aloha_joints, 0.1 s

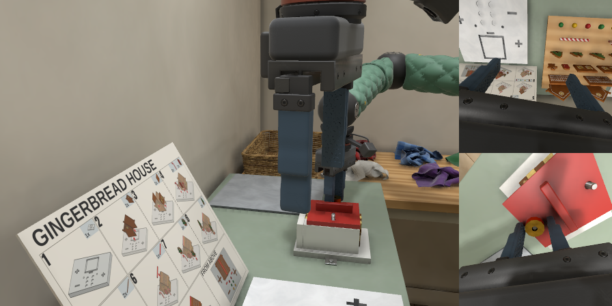R joints 94 29 -97 117 -90 84 -78, 627 23 96, 0 0 -100, 25 97 0, 37. L joints 29 105 -12 114 109 -100 21, 519 631 347, 0 0 -100, 0 100 0, 110. Torso joints 621. Base. Camera 436 968 453, 42 -87 -25, -90 -43 -2
[0.502, 1.827, -0.211, 1.995, 1.903, -1.743, 0.364, 1.00, 1.635, 0.514, -1.686, 2.041, -1.564, 1.465, -1.362, 0.34, 0.621, 0.000, 0.000, 0.000]

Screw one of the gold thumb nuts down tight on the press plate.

[0.504, 1.827, -0.217, 1.996, 1.902, -1.740, 0.364, 1.00, 1.632, 0.515, -1.686, 2.042, -1.567, 1.464, -1.840, 0.34, 0.623, 0.000, 0.000, 0.000]
